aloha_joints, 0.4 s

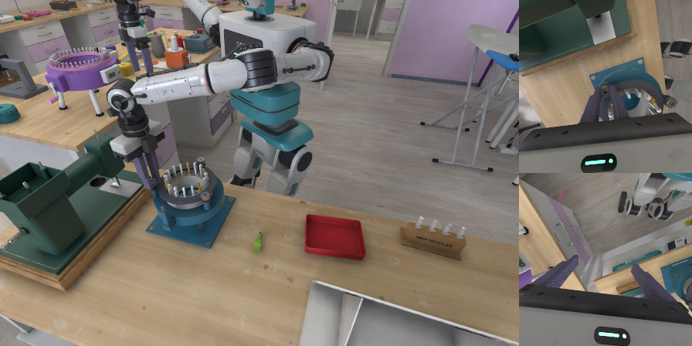R joints -16 126 26 114 -56 82 -146, 375 -332 303, 0 0 -100, 0 100 0, 128. L joints 103 15 -114 61 111 -78 153, 584 126 165, 0 0 -100, -93 -37 0, 22. Torso joints 374. Base. Camera 744 759 685, -52 -57 -64, -75 66 2
[1.796, 0.265, -1.998, 1.069, 1.940, -1.365, 2.670, 0.17, -0.279, 2.198, 0.445, 1.985, -0.978, 1.423, -2.544, 1.00, 0.374, 0.000, 0.000, 0.000]

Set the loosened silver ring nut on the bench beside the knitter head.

[1.827, 0.261, -1.992, 1.058, 1.965, -1.396, 2.655, 0.00, -0.278, 2.197, 0.444, 1.986, -0.980, 1.422, -2.543, 1.00, 0.374, 0.000, 0.000, 0.000]
